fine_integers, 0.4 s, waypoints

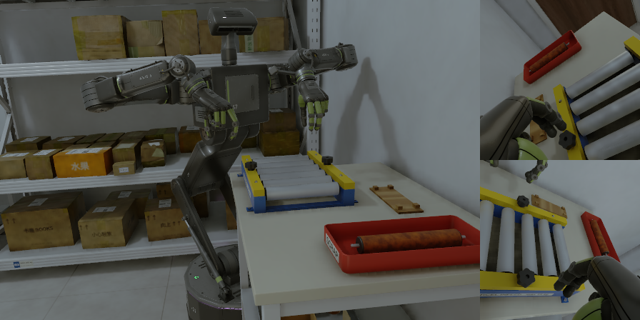R 363 -291 179, 1 1 -100, 90 43 1, 58, tips 15 10 124, 23 83 125, 6 83 126, -10 40 66, -22 39 60. L 464 -23 181, 1 0 -100, -91 42 -1, 59, tips 15 -10 124, 24 -83 126, 6 -83 125, -10 -41 66, -21 -39 60. Base. Camera 1216 -859 380, -77 57 -27, 61 79 -5
36279,-29104,17924,16775,26486,172,5805,1470,1036,12412,2347,8335,12535,633,8346,12551,-960,3986,6639,-2156,3891,5956,46367,-2291,18081,-16817,26463,-116,5851,1492,-985,12412,2402,-8332,12568,596,-8340,12531,-957,-4060,6605,-2092,-3868,5977,0,0,0

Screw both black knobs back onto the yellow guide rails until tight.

done
